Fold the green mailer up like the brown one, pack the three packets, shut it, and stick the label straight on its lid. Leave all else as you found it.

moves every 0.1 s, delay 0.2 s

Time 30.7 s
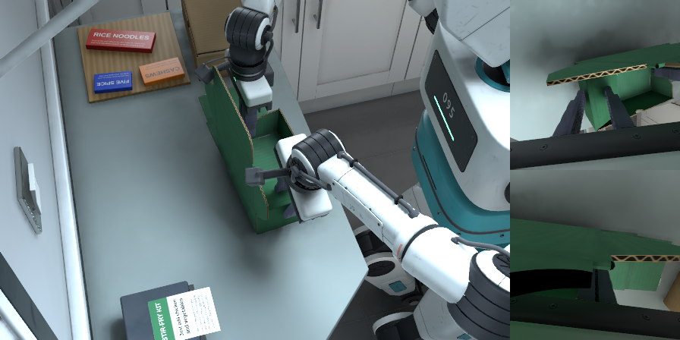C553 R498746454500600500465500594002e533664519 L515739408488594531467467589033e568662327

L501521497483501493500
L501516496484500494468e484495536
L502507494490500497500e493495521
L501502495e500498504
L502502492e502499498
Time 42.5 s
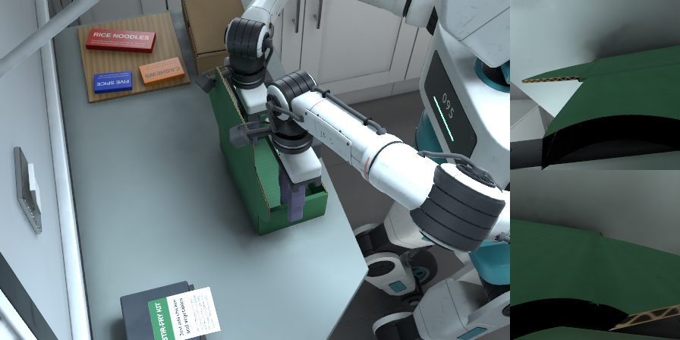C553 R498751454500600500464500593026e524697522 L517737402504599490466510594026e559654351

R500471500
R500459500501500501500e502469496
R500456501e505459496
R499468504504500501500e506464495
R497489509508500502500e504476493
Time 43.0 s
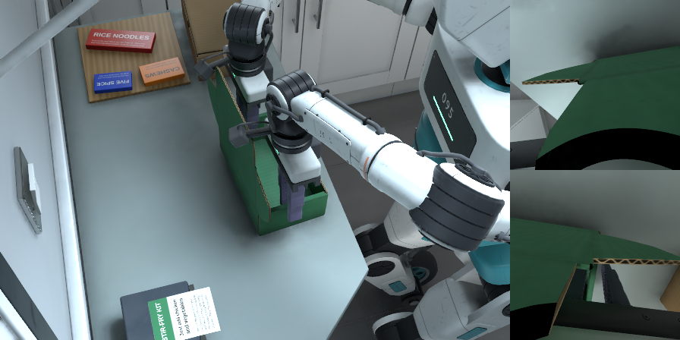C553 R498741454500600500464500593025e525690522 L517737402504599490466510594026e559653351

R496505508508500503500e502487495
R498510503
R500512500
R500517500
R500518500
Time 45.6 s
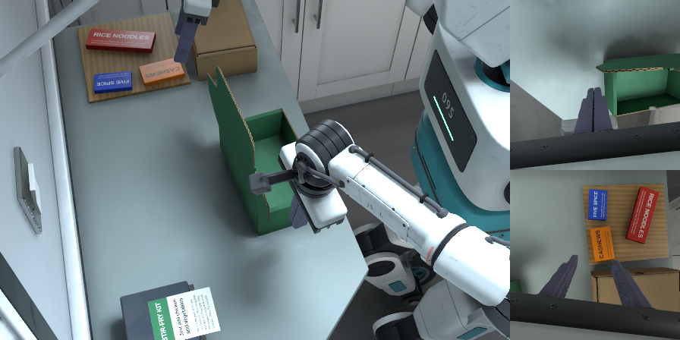C553 R460727496470595503496495600065e537681540 L520728391493597521458478588000e577658323

R459503530499506506500 L488499479506498501500
R460507531498505505500 L483499479
R462510531499504505500 L481499480
R465514531 L481499482e495501502
R468516528500500502503 L483499483e495500503
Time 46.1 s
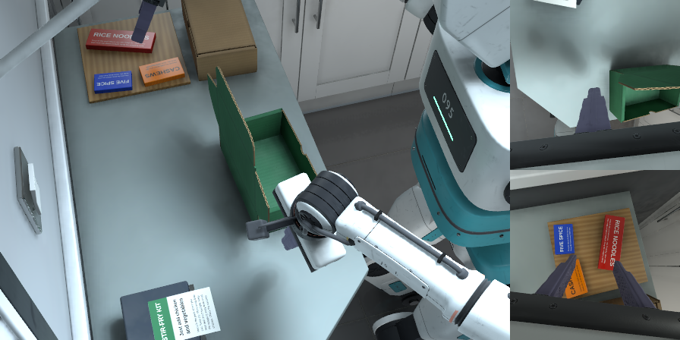C553 R438729513461592504508499600071e533683535 L515728380488594532457466583000e583666313

R479512517 L488499488e498500501
R491505505
hold
hold
hold
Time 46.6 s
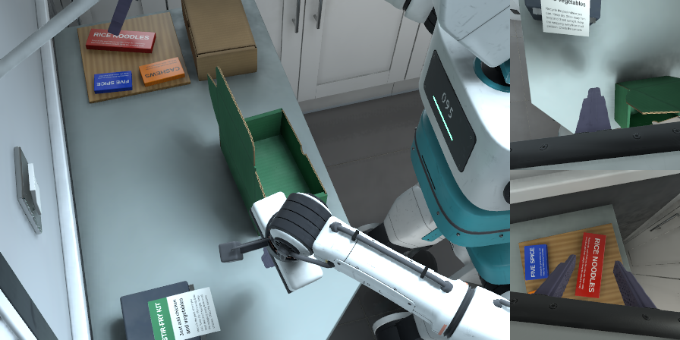C553 R425735525458591504509500600074e527687525 L508727373488594532457466583000e581667314

hold
hold
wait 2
R501500500
R502500500
hold
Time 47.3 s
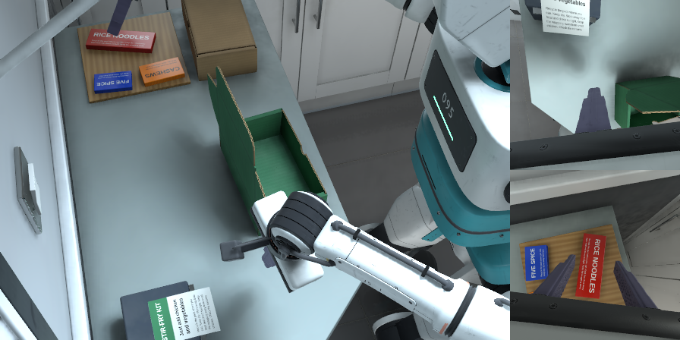C553 R425735525458591504510500600074e527687525 L508727373488594532457466584000e581667314

hold
hold
R501517498500500499497
R502534496500499498500
R501536497
R501526499
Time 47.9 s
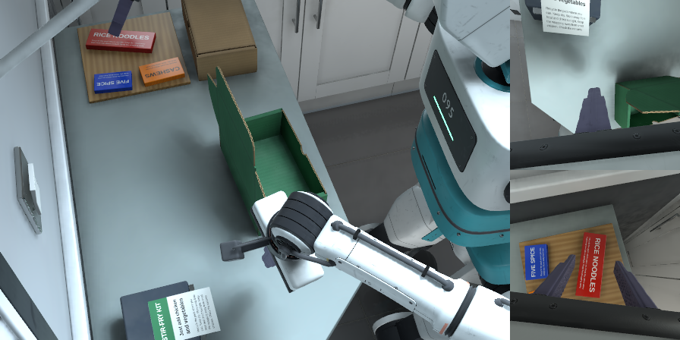C553 R425737524458591504510500600074e527688526 L508727373488594532457466584000e581667314

R501513499499500500497
hold
R499500500500500500497
hold
R500500500500500500497
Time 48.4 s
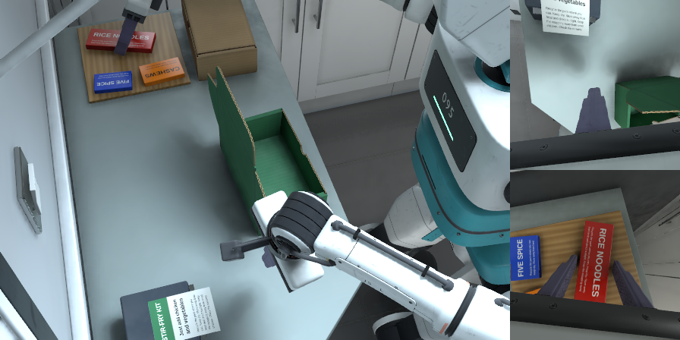C553 R426749524460591503509500600068e528693529 L508727373488594532457466584000e581667314

hold
R500499500500500500497
hold
R500500500500500500497
hold
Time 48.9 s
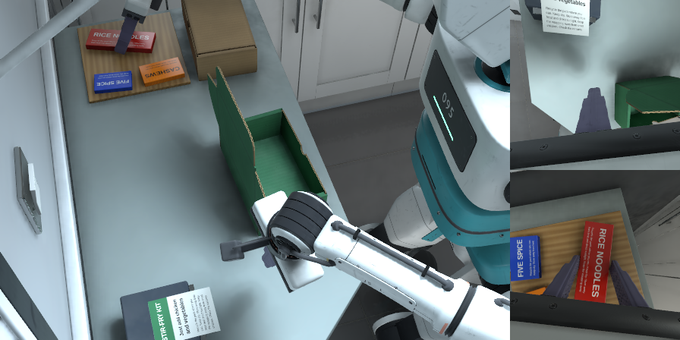C553 R426749524460591503509500600059e527693528 L508727373488594532457466584000e581667314

R500500500500500500497
hold
hold
R500497500
R500482500
R500465499
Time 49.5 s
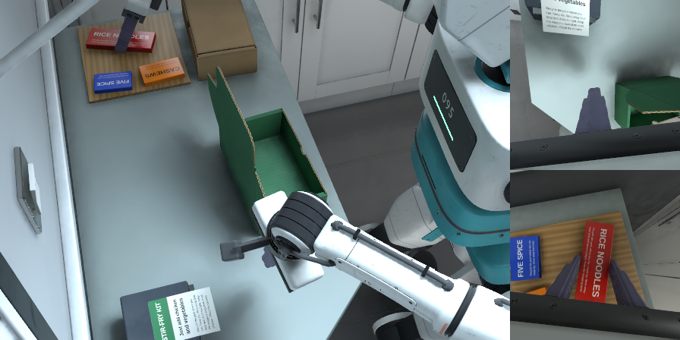C553 R426749524460591503509500600055e527693528 L508727373488594532457466584000e581667314

R502456498
R506458496500502500500
R515469489500507500500
R525481482500512500500
R533491478500515500500 L500500500
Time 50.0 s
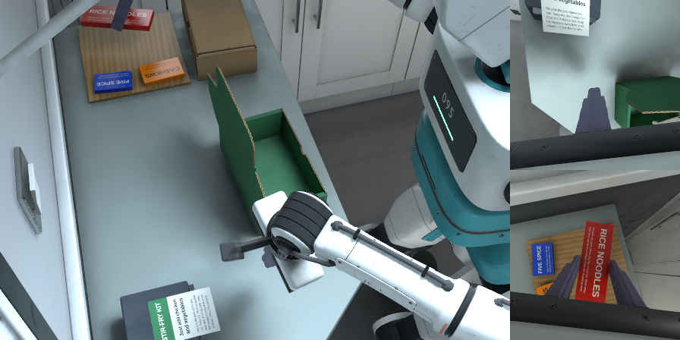C553 R427730522460591504511500599055e527685526 L508727373488594532457466584000e581667314

R538497474500517500500
R540499472500518499500
R540500471500519499500
R540500471499519499500e504490500
R540500472499518499500
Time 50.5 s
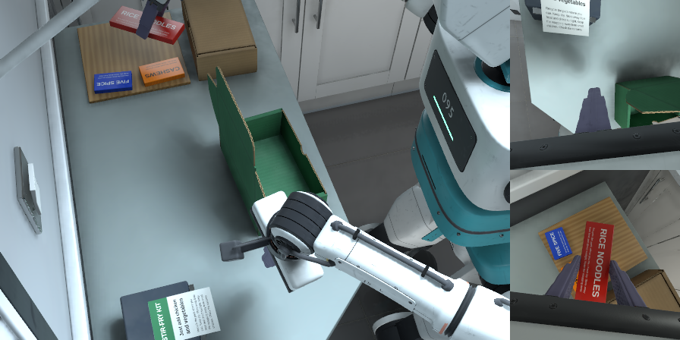C553 R447726509462591517541500591055e535681536 L508727373488594532457466584000e581667314

R540499472499518499500
R540500471500518499500
R540500470500518499500
R540500470499519499500e496484484
R540500470499519499500e500474481
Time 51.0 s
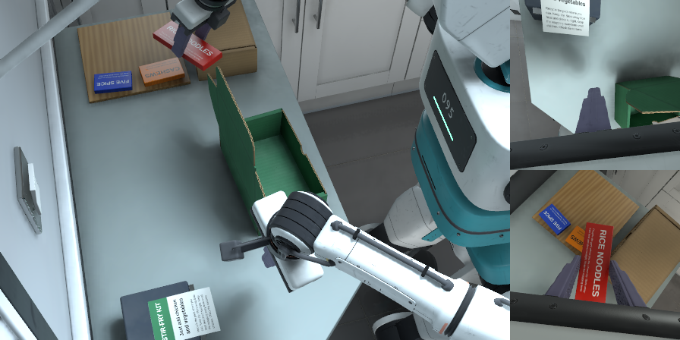C553 R469726494470591529569500572055e535676534 L508727373488594532457466584000e581667314

R541499471500518499500e504468477
R540499469500517499500e504470473
R538500465499516499500e502473469
R532502460499512499500e498481466
R524503455500507499500e493489462
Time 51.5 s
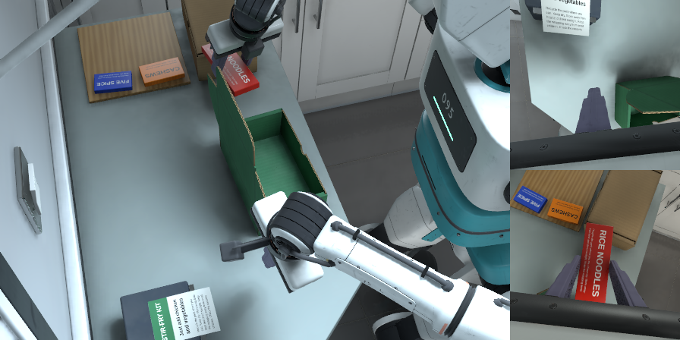C553 R491725478481591537589500545055e536663523 L508727373488594532457466584000e581667314

R518503450499504500500e492495459
R515503449e493498457
R514504449e494500456
R514504449e496501455
R514504450e499503454
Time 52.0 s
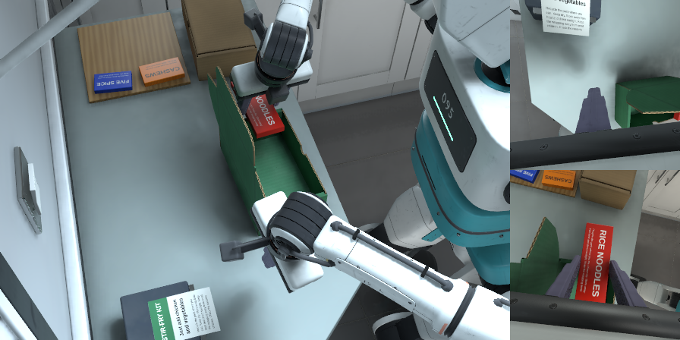C553 R503727453485591538594500535055e533657501 L508727373488594532457466584000e581667314

R514504450e502505454
R509503465e503504467
R504501486
hold
hold
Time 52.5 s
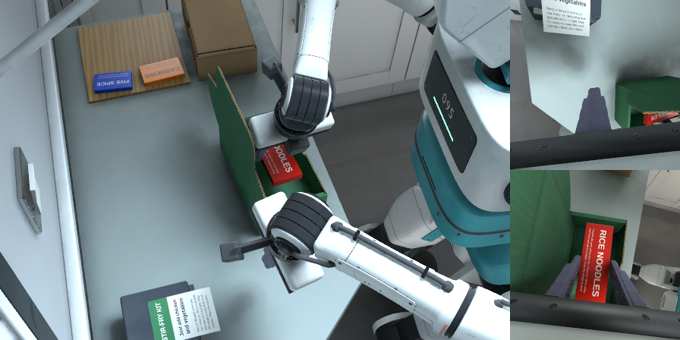C553 R510729429486591538593500536055e534658478 L508728372488594532457466584000e581667314

hold
hold
R500516501
R500533503
R500540502
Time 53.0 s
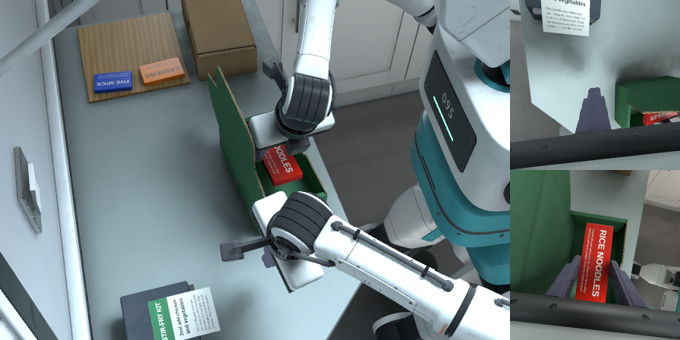C553 R510729430485592537593501536055e534658478 L508727373488594532457466584000e581667314

R500538501
R501530500
R500521500500500500511
R500511499
hold
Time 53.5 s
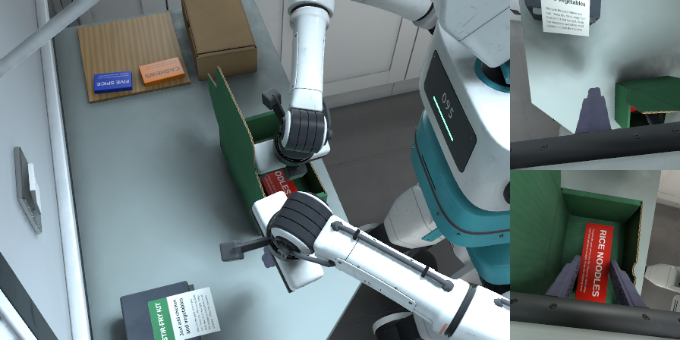C553 R510748430485591538593500536055e529666477 L508727373488594532457466584000e581667314

hold
hold
hold
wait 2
R500476500
R500453501
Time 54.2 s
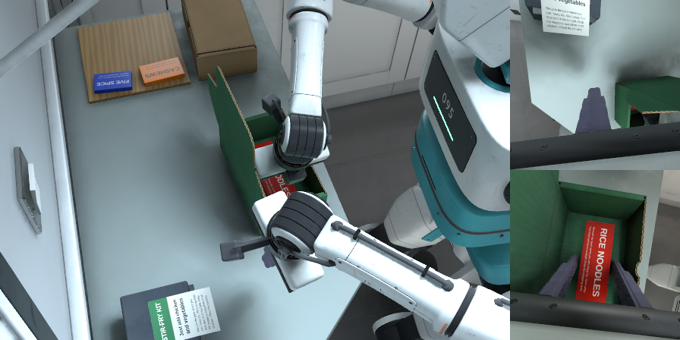C553 R510750430485591538593500536066e529667476 L508727373488594532457466584000e581667314

R499445505500499500500e513474508
R496452512501497499500
R490469528501493500500
R485486544500489500500
R482495551500487500500
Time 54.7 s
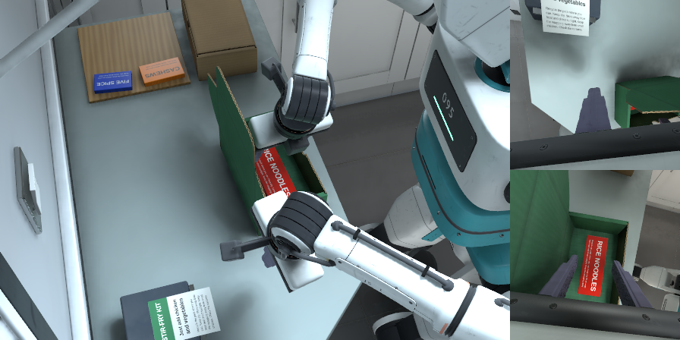C553 R509729433485591538593500538066e533658481 L508727373488594532457466584000e581667314

R481498551500486499500
R480499550501485499500e507504553
R478499549501485500500e510506551
R473500542500484500500e509510544
R468501533500482500500
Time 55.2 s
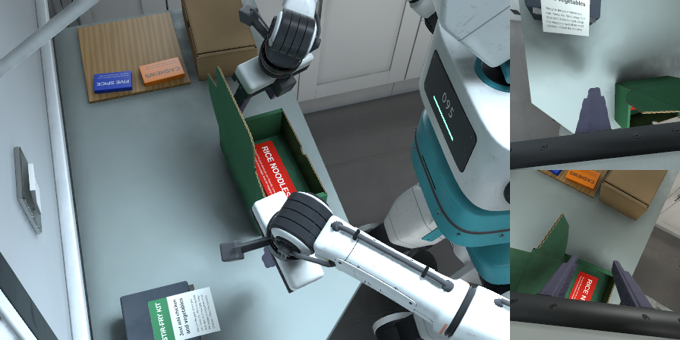C553 R499725459477592532580500560066e534657509 L508727373488594532457466583000e581667314

R464501522501481500500
R461501515501481500500
R459502511500481500500
R459502509500481500503
R459502508500481501500
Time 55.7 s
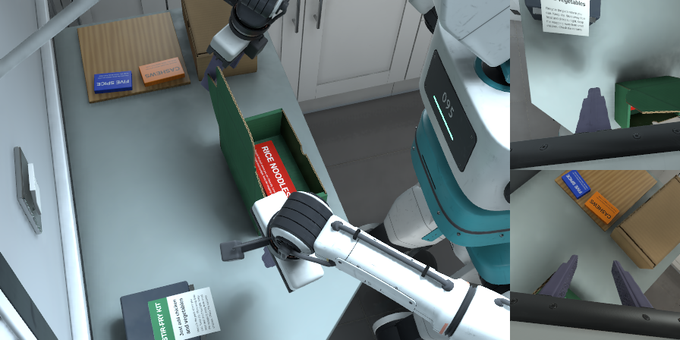C553 R481725475468592523556499583066e537664526 L508727373488594532457466584000e581667314

R459502507500481501500
R459502508500481501500
R460502508500481500500e494508496
R460502509500481500500
R459503509500481501500
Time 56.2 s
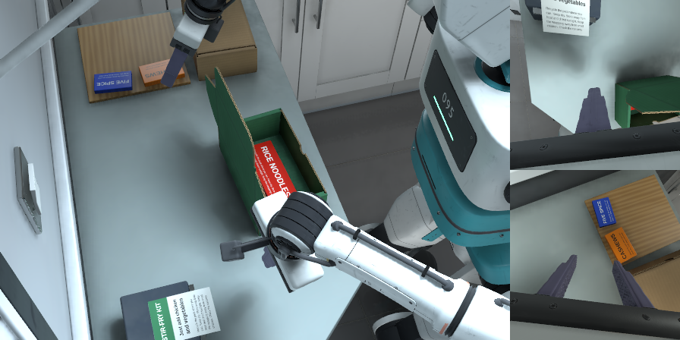C553 R458727479462592509523500597069e534671528 L508727373488594532457466584000e581667314

R456507512500483501500
R455511517500487501500
R458516521500492501500
R462519524
R475514517
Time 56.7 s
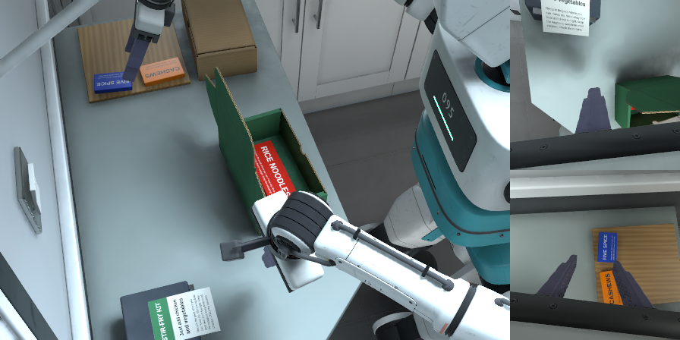C553 R435730485462592496492500600069e527678521 L508727373488594532457466584000e581667314

R491506506
hold
R500499500
hold
R500501499500500500497
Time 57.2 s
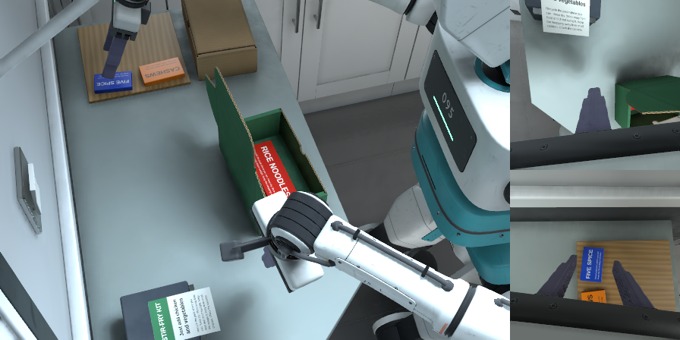C553 R424736492461592495489500599069e523684512 L508727373488594532457466584000e581667314

R500513499500498501496
R499528498500497501500
R499532498500497501497
R499526499
R500515500500500500497
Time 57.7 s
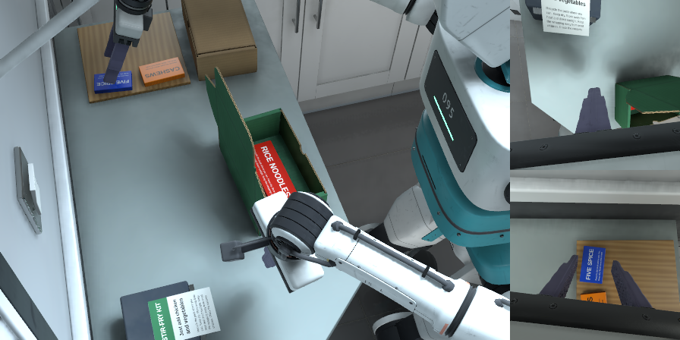C553 R424741492461592495487500599065e523687514 L508727373488594532457466584000e581667314

R500505500500500500500
hold
R500499500500500500497
hold
R500500500500500500497
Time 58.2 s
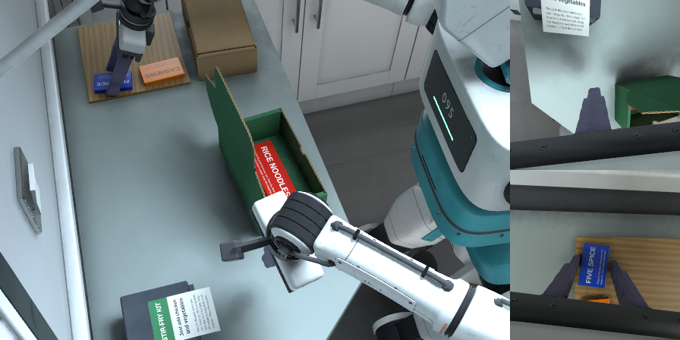C553 R424749491460591494485500599059e523690516 L508727373488594532457466584000e581667314

hold
R500500500500500500497
hold
R500500500500500500497
hold
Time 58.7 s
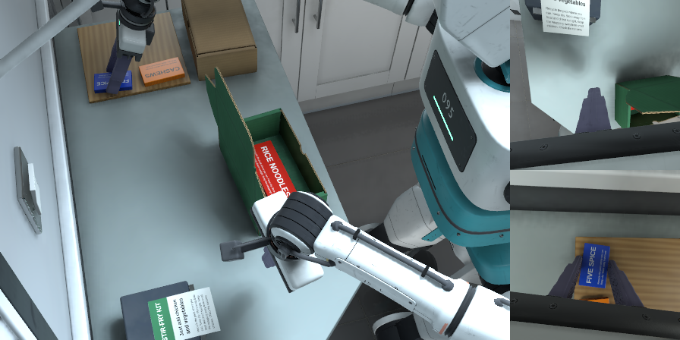C553 R424749492460591494485500599050e523690516 L508727373488594532457466584000e581667314

R500499500
R500485500
R500466500
R503456499
R506456498500499500500
R516467496500498500500
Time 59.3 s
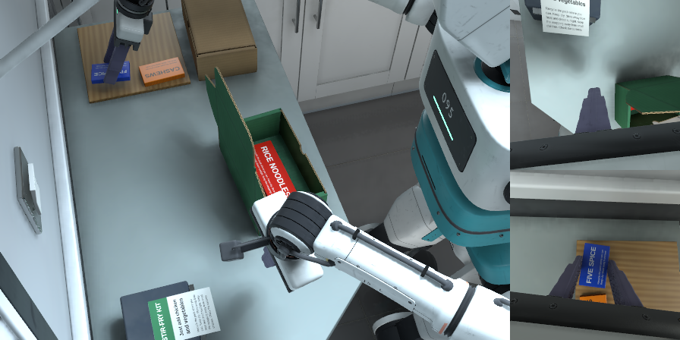C553 R424739492460591494486500599049e523687515 L508727373488594532457466584000e581667314

R529481493500498500500
R539491492500497500500e521487540
R546496490500496500500e524489540
R552499488500496499500
R554500487499495499500
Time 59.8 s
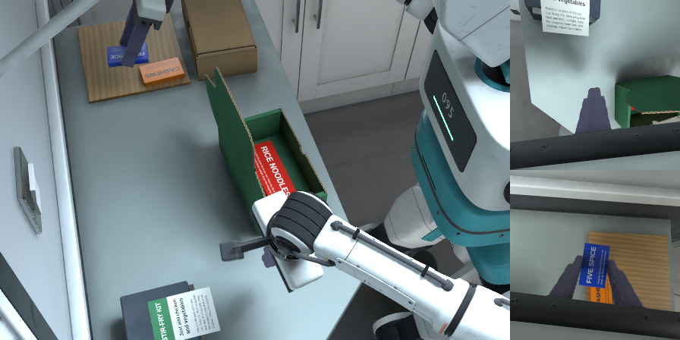C553 R438726489459591493481499598049e529678525 L508727373488594532457466584000e581667314

R554499487499495499500
R554499488500495499500
R554500487500495499500
R554500487500496498500e520498518
R554500486500496498500
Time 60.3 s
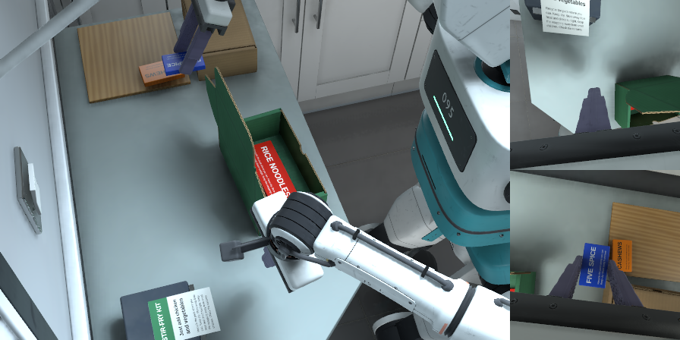C553 R467726482460591490473499596049e542677544 L508727373488594532457466584000e581667314

R553499483500495499500
R548501478499496499500
R537502466499497499500
R526504454500498498500e482481476
R517504447e475477464
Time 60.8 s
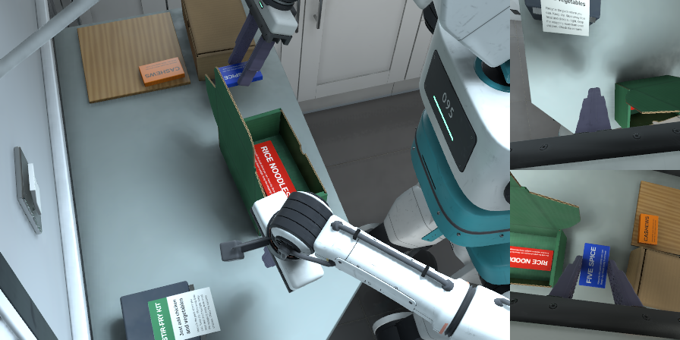C553 R495725473461591486466500594049e551676551 L508727373488594532457466584000e581667314

R512504446e474479459
R511504446e476482456
R510504447e479484453
R510504447e482487451
R509504453e486490456
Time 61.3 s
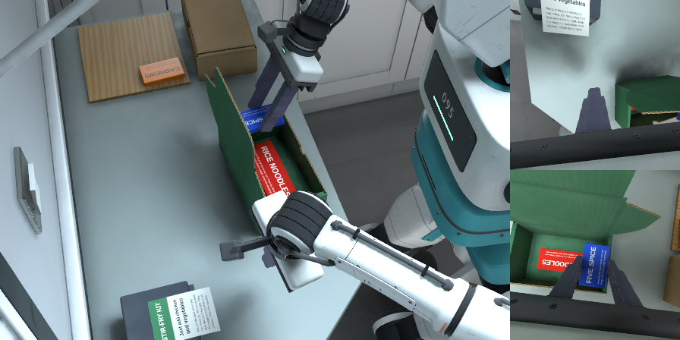C553 R504728445462592487465499594049e539665531 L508727373488594532457466584000e581667314

R506502473
hold
hold
R499500501
hold
